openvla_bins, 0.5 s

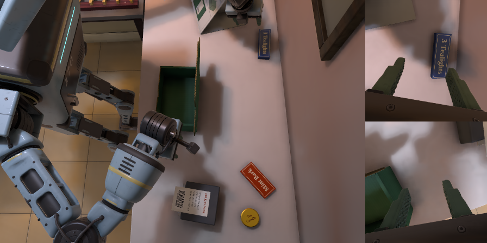R -20 79 889, 19 31 93, -24 94 -26, 50. L 233 -356 1002, 35 12 93, 92 15 -36, 65. Base. Camera 1005, -9 -30 -95

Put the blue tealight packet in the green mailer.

128 128 128 128 128 128 117 182 149 157 125 123 100 157 128 128 128
